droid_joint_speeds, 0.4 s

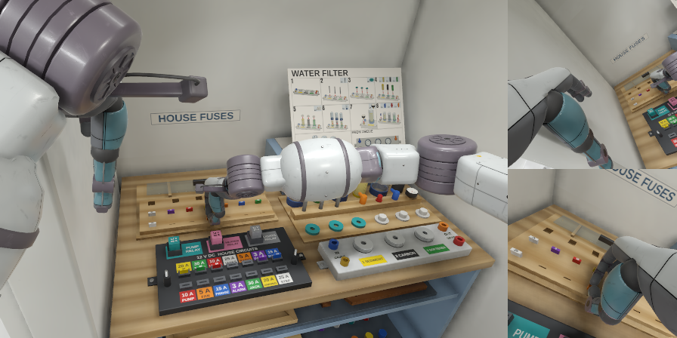R joints 104 18 -93 87 39 -71 92, 842 105 27, 7 14 -99, 98 -17 5, 0, tips 24 46 133, 28 67 136, 8 54 93. L joints 78 72 -14 134 68 -95 38, 574 359 410, 25 9 -96, -97 9 -24, 119, tips 22 14 152, 30 -130 154, 6 -130 154. Torso joints 453. Base. Camera 132 362 650, 75 -41 -52, -44 -90 7

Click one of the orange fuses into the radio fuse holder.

[0.02, 0.01, 0.02, 0.03, 0.02, -0.04, -0.01, 1.00, 0.002, 0.003, -0.002, 0.003, -0.003, -0.003, 0.000, 0.000, -0.011, 0.00, 0.00, 0.00, 0.00, 0.00, 0.00, 0.00, 0.00, 0.000, 0.000, 0.000, 0.000, 0.000, 0.000, 0.000, 0.000, 0.000, 0.000, 0.000, 0.000, 0.000]
